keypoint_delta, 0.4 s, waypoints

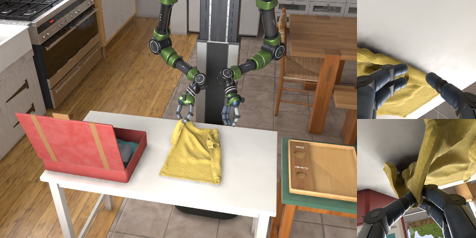R 10 1136 1668, -16 65 -75, 93 -15 -33, 0, tips 0 -4 145, 12 3 146, -12 4 148. L 249 1106 1599, -7 92 -39, 54 -29 -79, 26, tips 0 22 146, 12 -21 147, -12 -21 146. Base. Camera 1232, -1 56 83, 100 1 0

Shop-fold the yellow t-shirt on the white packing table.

R517492496500492493502503502t500531479i500476486m500472483 L495496473511509518498502510t500500500i500501500m500501500 B500500500
